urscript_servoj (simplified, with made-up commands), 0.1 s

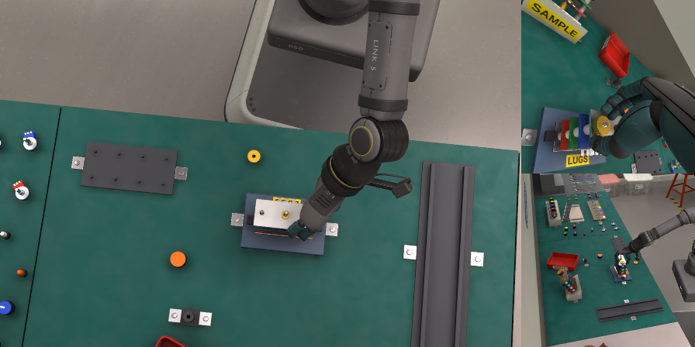R joints -66 13 -51 108 -31 42 61, 502 64 112, -2 -12 -99, 90 -44 4, 32, tips 10 19 104, 18 64 105, 3 64 106. Torso joints 429. Base. Camera 703 50 1344, -20 -6 -98, -27 96 -1
servoj([-1.1501, 0.2227, -0.8953, 1.8859, -0.5406, 0.7375, 1.0581])
rq_move(155)
set_thumb([0.010, 0.019, 0.104])
set_index([0.018, 0.064, 0.105])
set_middle([0.003, 0.064, 0.106])
set_torso([0.429])
set_base([0.000, 0.000, 0.0000])

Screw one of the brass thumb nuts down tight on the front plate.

servoj([-1.0602, 0.0733, -0.8471, 2.0013, -0.4829, 0.5060, 0.6190])
rq_move(146)
set_thumb([0.013, 0.016, 0.105])
set_index([0.018, 0.063, 0.105])
set_middle([0.003, 0.063, 0.105])
set_base([0.000, 0.000, 0.0002])
